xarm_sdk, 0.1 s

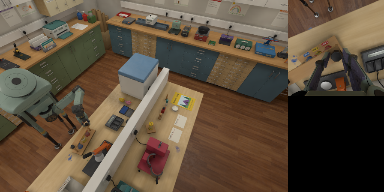R 621 94 160, 0 -1 -100, 32 95 0, 38. Base. Camera 1416 -236 1384, -30 56 -77, 88 48 1
arm.set_servo_cartesian([621.3, 93.8, 159.8, -179.8, 0.3, 161.2])
arm.set_gripper_position(270)
base.move(0.0, 0.0, 0.0)

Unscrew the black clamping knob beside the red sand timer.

arm.set_servo_cartesian([621.4, 93.9, 159.9, -180.2, 0.5, 161.3])
arm.set_gripper_position(171)
base.move(-0.2, -0.1, 0.0)
